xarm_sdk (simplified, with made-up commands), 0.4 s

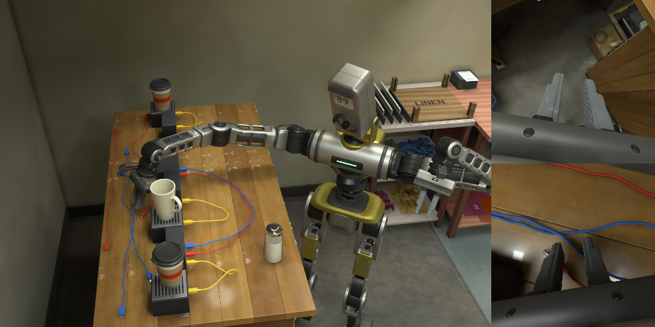R 534 -639 1139, 36 -21 -91, -50 -87 0, 24. L 344 297 1301, 57 -9 -82, -17 -99 0, 24. Base. Camera 1646 297 2411, -72 -33 -61, -42 91 0
right.set_servo_cartesian([533.6, -638.7, 1139.2, 179.9, -24.9, -29.8])
right.set_gripper_position(186)
left.set_servo_cartesian([344.2, 297.3, 1300.9, -179.7, -35.0, -10.1])
left.set_gripper_position(185)
base.move(0.0, 0.0, 0.0)

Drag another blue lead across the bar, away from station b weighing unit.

right.set_servo_cartesian([535.6, -640.0, 1115.9, 180.0, -25.0, -29.8])
left.set_servo_cartesian([344.0, 297.4, 1300.9, -179.7, -35.0, -10.1])
